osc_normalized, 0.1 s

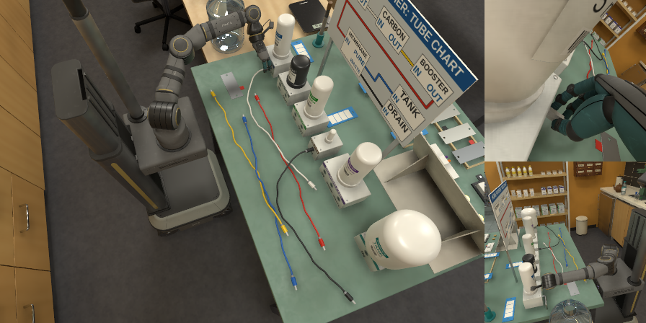R 524 141 47, 11 -12 -99, -10 -99 11, 6, tips 12 30 104, 25 49 105, 4 50 105. Base. Camera 126 -673 1043, 14 39 -91, 94 -34 0

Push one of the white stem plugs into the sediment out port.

[0.000, 0.000, 0.000, 0.000, 0.000, 0.000, 1.00, 0.000, 0.000, 0.000, 0.000, 0.000, 0.000, -0.001, -0.009, 0.000, 0.000, 0.000, 0.000]
